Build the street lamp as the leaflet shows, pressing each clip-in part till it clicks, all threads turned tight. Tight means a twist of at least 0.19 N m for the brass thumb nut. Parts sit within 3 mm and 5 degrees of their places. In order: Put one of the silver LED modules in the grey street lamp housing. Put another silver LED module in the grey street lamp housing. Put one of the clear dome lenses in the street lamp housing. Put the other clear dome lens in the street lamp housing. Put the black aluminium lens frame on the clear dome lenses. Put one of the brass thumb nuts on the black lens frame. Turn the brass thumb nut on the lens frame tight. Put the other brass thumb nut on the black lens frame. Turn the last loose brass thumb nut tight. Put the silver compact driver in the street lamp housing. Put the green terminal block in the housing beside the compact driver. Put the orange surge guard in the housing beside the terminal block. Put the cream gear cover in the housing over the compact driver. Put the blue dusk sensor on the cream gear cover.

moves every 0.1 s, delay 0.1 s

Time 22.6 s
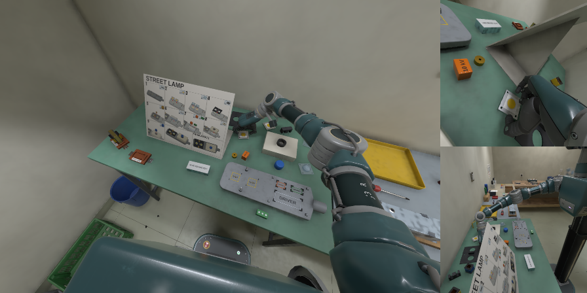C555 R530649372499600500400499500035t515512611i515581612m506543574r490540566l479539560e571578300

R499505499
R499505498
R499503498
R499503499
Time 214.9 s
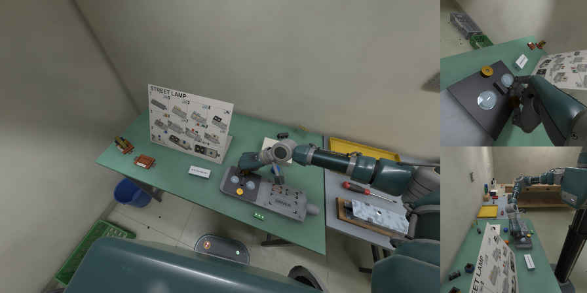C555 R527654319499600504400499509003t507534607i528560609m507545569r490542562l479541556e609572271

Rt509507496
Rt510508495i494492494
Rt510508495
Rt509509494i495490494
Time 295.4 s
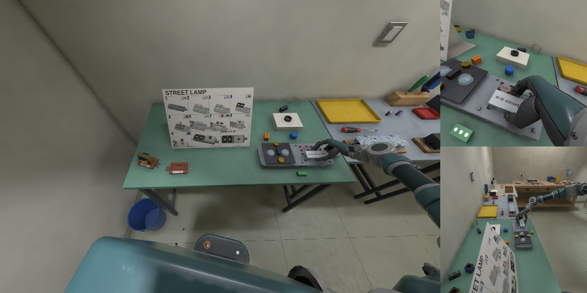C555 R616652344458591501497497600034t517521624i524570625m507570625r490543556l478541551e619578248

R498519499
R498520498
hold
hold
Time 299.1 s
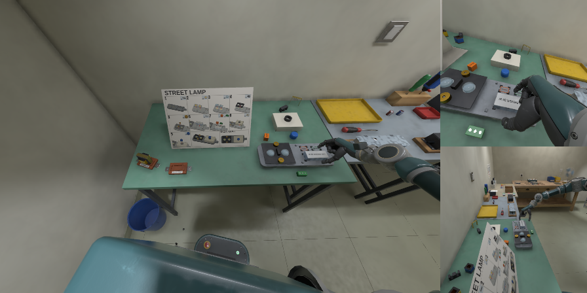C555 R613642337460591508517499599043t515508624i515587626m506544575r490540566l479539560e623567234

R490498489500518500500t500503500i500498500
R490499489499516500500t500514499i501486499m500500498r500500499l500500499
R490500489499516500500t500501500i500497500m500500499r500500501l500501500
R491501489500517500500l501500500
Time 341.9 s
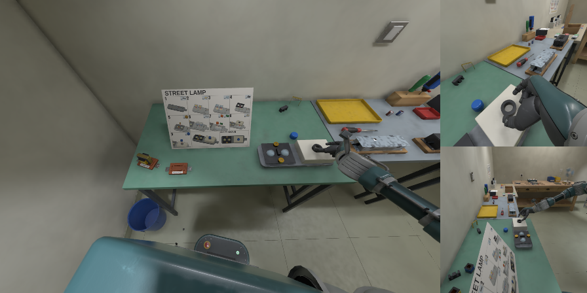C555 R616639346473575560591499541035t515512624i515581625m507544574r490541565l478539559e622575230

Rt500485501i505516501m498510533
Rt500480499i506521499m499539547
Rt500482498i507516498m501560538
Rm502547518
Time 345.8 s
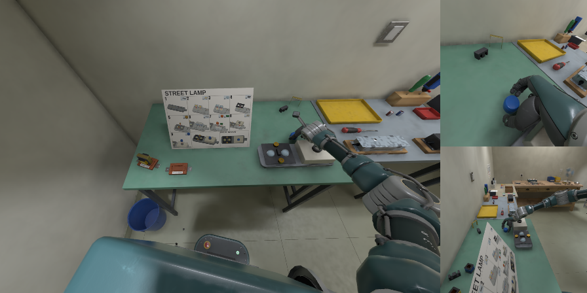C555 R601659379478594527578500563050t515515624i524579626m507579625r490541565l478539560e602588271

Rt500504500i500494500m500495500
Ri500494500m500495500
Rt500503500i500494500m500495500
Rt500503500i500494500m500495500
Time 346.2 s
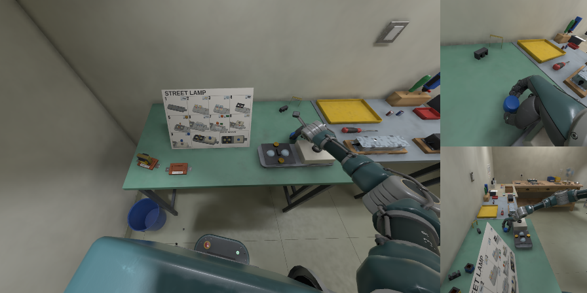C555 R601659379478594527578500563039t515519624i524572626m507573625r490541565l478539560e602588271

Rt500504500i500494500m500495500
Rt500504500i500494500m500495500
R499499499t500499500i500498500m500499500
Rt500507499i499496499m500497499l501500499
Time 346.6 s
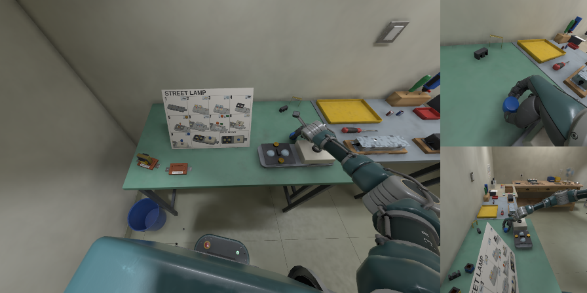C555 R601659379478594527578500563033t515521624i524567626m507569626r490541565l478539560e602588271

R499499499t501515497i499493498m499494498r500500497l501500497
Rt502521495i499491497m499492497
Rt502519496r500500497
Rt502520496i498489497m500490497r500500497l501500498
Rl501500498
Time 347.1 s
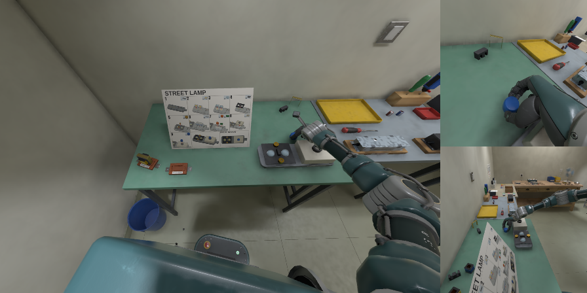C555 R601659379478594527578500563030t515522624i524567626m506568625r490541563l479539557e602588271

Rt501519495r500500497l500500498
Rm500491497r500500497l500500498
hold
R499494498i499489497r500501497l500501498
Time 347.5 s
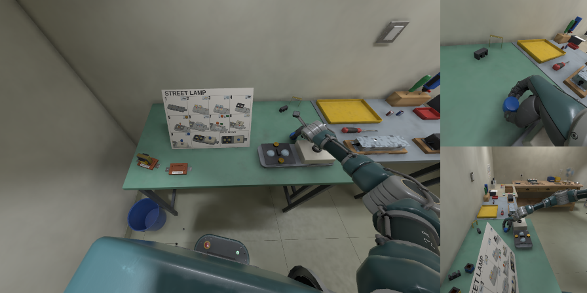C555 R601659379478594527578500563030t515522624i524566626m506568625r490540559l479540555e602588271

R499485497
R502473493
R505464485r499501499l500501498
R510461475
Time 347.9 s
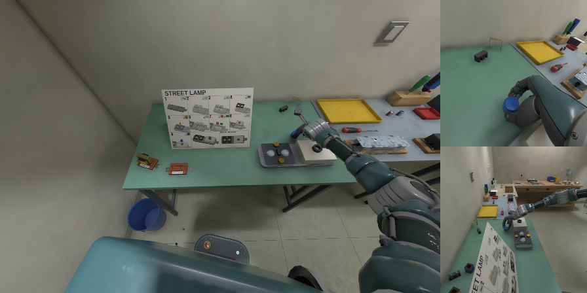C555 R602654378478594527578500563030t515522624i524566626m506568625r491541557l479540552e605586269

R513462466
R516466461e526478463
R517472457e524477460
R517480458
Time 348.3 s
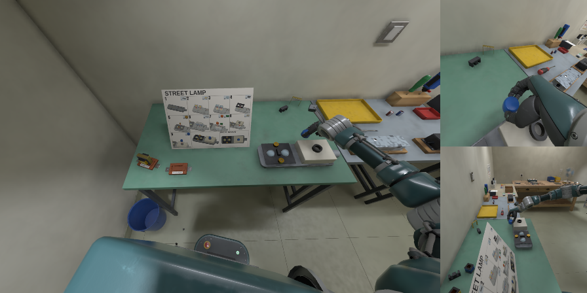C555 R607639366479594527578500563030t515522624i524566626m506568625r490542556l478541551e615578256

R515488461
R512496470
R508502480
R503505489
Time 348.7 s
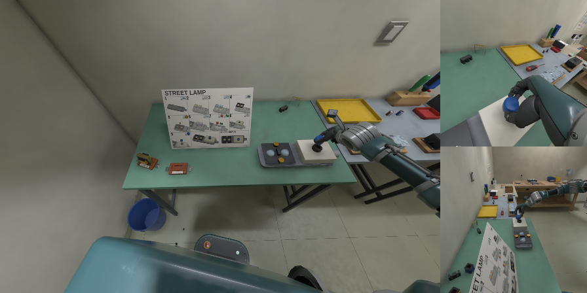C555 R614633351479594527578500563030t515522624i524566626m506568625r490542556l478541551e621571242

R500503495
R499500498
hold
hold
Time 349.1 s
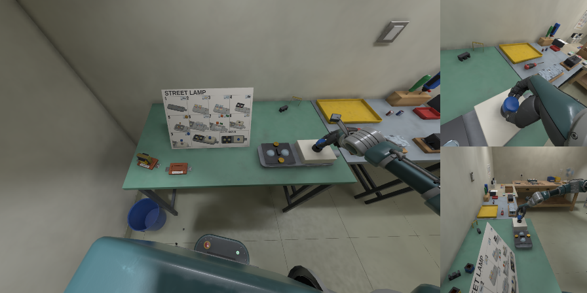C555 R615635348478594526578500563030t515522624i524566626m506568625r490542556l478541551e622571240

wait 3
R498500499500500499500
R498503500500500498500
R498505500499500498500t503520495r500501499
R499505500499500498500
R499504499
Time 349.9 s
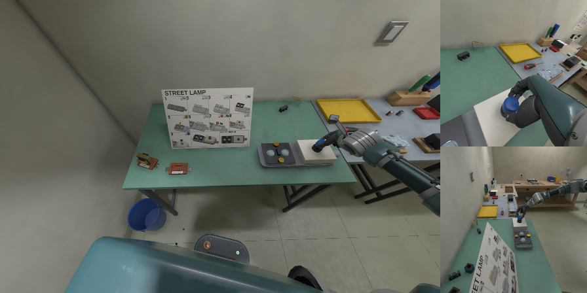C555 R615636349480594526578499563030t515522624i524566626m506568625r490542556l478541551e621571240

R499503499
R499502499
R499502499
R499503499
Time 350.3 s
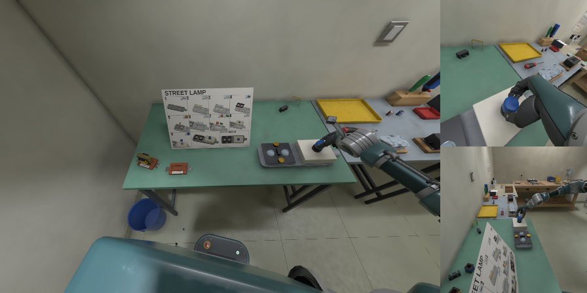C555 R615637349481595526578499563030t516522624i524566626m506568625r490543556l478541551e621572241

R499503499
R499502499
R499502499
R498502500
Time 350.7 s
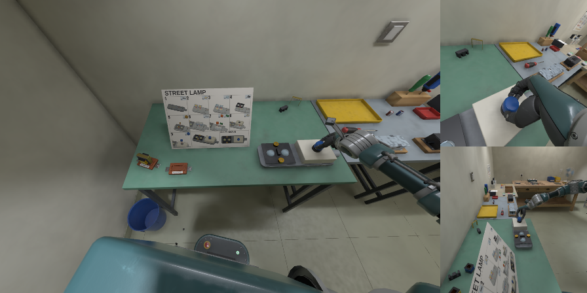C555 R615639349481595525578499563030t516522624i524566626m506568625r490543556l478541551e621573241

R498503500
R499503499
R499499499t501519495i498489497
hold
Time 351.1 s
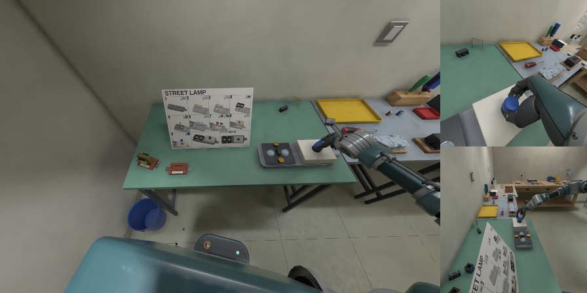C555 R615640349481595526578498563030t516522624i524566626m506568625r490543556l478541551e621573241

hold
hold
hold
hold
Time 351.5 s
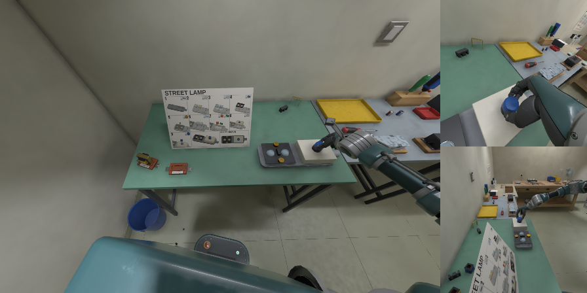C555 R615639349481595526578499563030t516522624i524566626m506568625r490543556l478541551e621573241

Rt500521494m500490496
R499502499t501531490i497484495m500486494
R499505499t502532489i497483494
R499507499t502532489i497482494m499485494
R499510499
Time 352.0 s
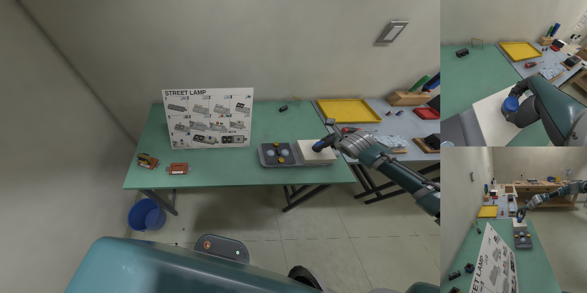C555 R615640349481595526578498563029t516523624i524566626m507567625r490543556l478541551e621573241

R499513499
R499515498
R499518498
R499520498
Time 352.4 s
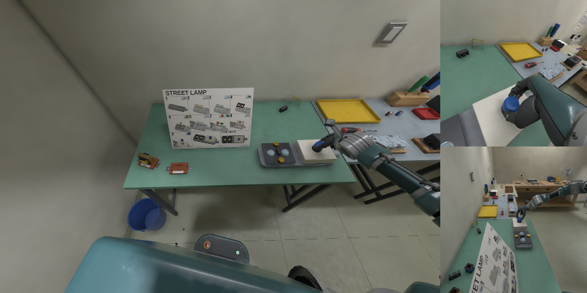C555 R616640350481594527577498563029t516523624i524566625m506567625r490543556l478541551e622574242

R499521499
R499522499
R499523499
hold
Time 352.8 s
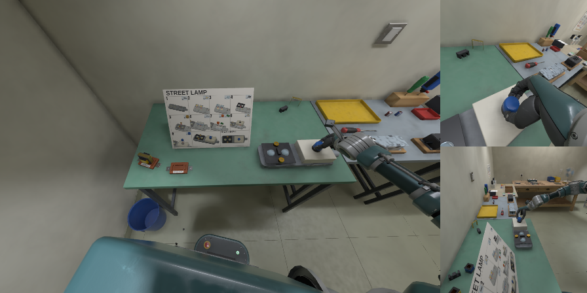C555 R617641351481594528577497563029t517522624i524565625m506566624r490543556l478541551e622574243

R499522498
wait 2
R499504501498501500500
R499505499t501525494i499488497m500489497
R498505499t500509499i499495499m500496499
R498502498499500499500t501500500i500501500m500501500
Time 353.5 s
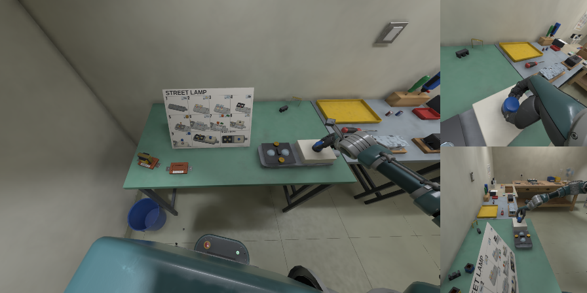C555 R616640350480594527578498563029t516521624i524564625m506565624r490543556l478541551e621574242

Rt500499500i499502500m500502500
R498500498i500502500m500502500
R498491497t500499500i500503500m500503500
R499477494t500496500i500508500m500506500r500499501l500499501
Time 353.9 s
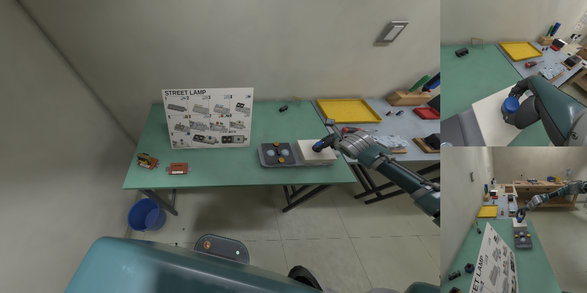C555 R616641349481595526578499563034t517518624i524567625m506568624r490543556l478541551e621574241

R498461490t499492500i500514500m500511501r500499502l501498503
R495452485t499495500i500511500r500500505l500498505
R490449480t499498500i500506500r500499504
R485452475r500499507l500500502
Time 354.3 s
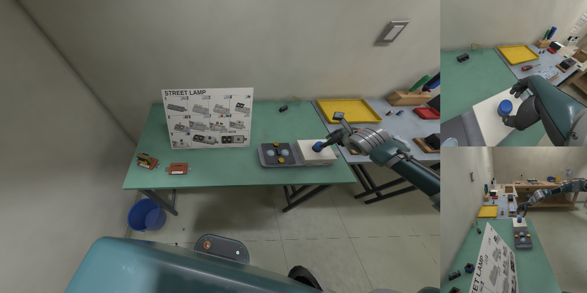C555 R615628345481595526578498563051t516513624i524579626m506578625r490542558l478539553e622568236

R481458471m500501500l500501503
R478464470r500499504
R478474472r500500502
R481482478l501500501
